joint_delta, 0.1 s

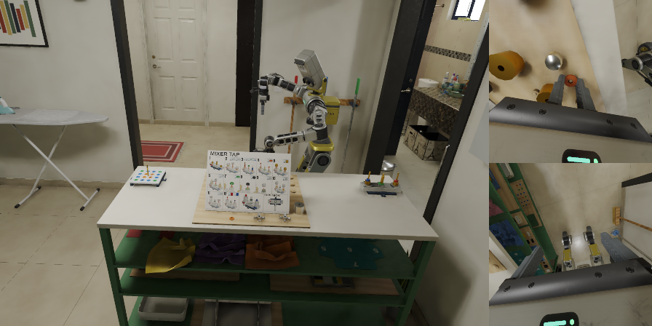R joints 108 13 -87 90 108 -97 79, 404 8 264, 0 0 -100, 0 -100 0, 110. L joints 23 84 -36 86 85 -77 -35, 360 538 29, 0 0 -100, -58 -82 0, 22. Torso joints 446. Base. Camera 435 2225 927, 3 -90 -44, -100 -5 3

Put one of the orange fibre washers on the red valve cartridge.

R500500500501500500500500 L506525509515520484500493 B500500500
